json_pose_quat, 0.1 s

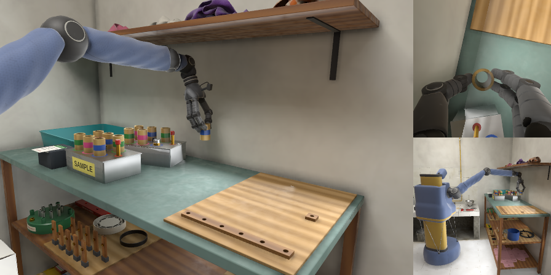R 528 -1118 188, -30 -19 -94, -50 87 -1, 34, tips 0 -29 176, 15 27 178, -15 27 178. Base. Camera -522 -526 372, 85 -49 -19, -50 -87 2
{"arm": {"position": [0.528, -1.118, 0.188], "rotation": [0.173, 0.252, -0.951, 0.052], "gripper": 0.034, "thumb": [0.000, -0.029, 0.176], "index": [0.015, 0.027, 0.178], "middle": [-0.015, 0.027, 0.178]}, "base": [0.000, 0.000, 0.000]}

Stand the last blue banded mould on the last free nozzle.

{"arm": {"position": [0.574, -1.086, 0.199], "rotation": [0.171, 0.214, -0.961, 0.044], "gripper": 0.019, "thumb": [0.000, -0.018, 0.173], "index": [0.015, 0.020, 0.176], "middle": [-0.015, 0.017, 0.176]}}
